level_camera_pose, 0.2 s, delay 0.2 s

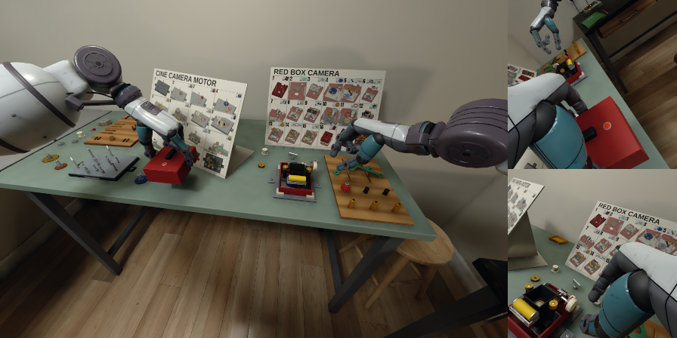R 235 306 423, -38 90 22, -15 -29 94, 11, tips 21 36 154, 24 81 155, 9 54 93. L -234 319 438, 2 100 0, -99 2 15, 61, tips 21 -1 153, 21 -110 155, 9 -55 79. Base. Head 9 39. Camera 422, 0 63 78, 100 0 0
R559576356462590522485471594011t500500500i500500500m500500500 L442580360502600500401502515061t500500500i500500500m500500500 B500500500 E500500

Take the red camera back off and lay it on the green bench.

R559576356462590522485471594012m499500500 L434593363501600500401501515046t502454495i504543494
